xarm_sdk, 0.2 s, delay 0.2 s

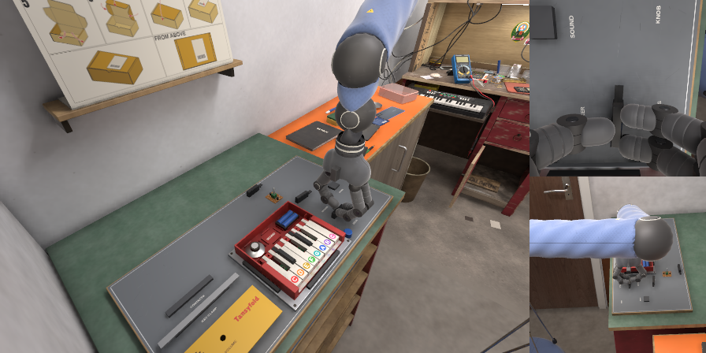R 608 -225 38, 0 0 -100, -87 50 0, 3, tips 0 -14 158, 15 12 160, -15 12 160. Camera 629 293 524, 25 -75 -60, -96 -29 -4
arm.set_servo_cartesian([608.4, -225.4, 37.6, 179.8, -0.2, -119.9])
arm.set_gripper_position(19)
arm.move_thumb(0.0, -14.3, 158.4)
arm.move_index(15.2, 11.6, 160.3)
arm.move_middle(-15.2, 11.8, 160.0)

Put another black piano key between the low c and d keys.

arm.set_servo_cartesian([634.5, -176.1, 83.0, 179.8, 0.0, -96.6])
arm.set_gripper_position(1)
arm.move_thumb(0.0, -12.5, 157.1)
arm.move_index(15.2, 8.6, 159.3)
arm.move_middle(-15.2, 9.8, 158.8)
